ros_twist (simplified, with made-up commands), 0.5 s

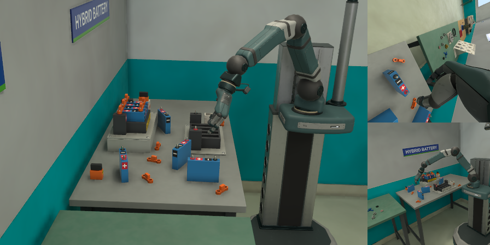R 483 -462 230, -24 -47 -85, 97 -3 -26, 27, tips 15 17 125, 15 76 126, 6 44 74. Base. Camera 1989 -545 798, -94 -1 -35, -2 100 3

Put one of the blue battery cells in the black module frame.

twist: {linear: {x: -0.010, y: -0.019, z: -0.101}, angular: {x: -0.02, y: 0.00, z: -0.02}}
gripper: {position: 0.027}
thumb: {thumb_x: 0.000, thumb_y: 0.000, thumb_z: 0.000}
index: {index_x: 0.000, index_y: 0.000, index_z: 0.000}
middle: {middle_x: 0.000, middle_y: 0.000, middle_z: 0.000}
cmd_vel: {linear: {x: 0.000, y: 0.000}, angular: {z: 0.000}}
